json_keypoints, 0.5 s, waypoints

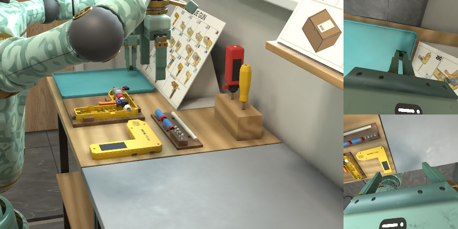R 441 -262 261, 0 1 -100, 0 -100 -1, 110. L 583 486 46, 0 -1 -100, 100 -8 0, 11. Base. Camera 95 -1418 616, 30 88 -36, 95 -32 2
{"right": {"points": [440.5, -263.1, 381.0, 440.5, -197.3, 261.5, 440.7, -327.3, 260.6]}, "left": {"points": [582.7, 487.9, 166.4, 598.8, 485.0, 46.5, 567.5, 487.4, 46.4]}, "base": [0.0, 0.0, 0.000]}

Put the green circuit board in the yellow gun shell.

{"right": {"points": [440.3, -263.2, 381.1, 440.4, -197.4, 261.5, 440.5, -327.3, 260.7]}, "left": {"points": [565.3, 445.1, 209.5, 578.3, 436.5, 89.6, 552.7, 451.2, 89.4]}, "base": [0.2, -0.1, 0.000]}
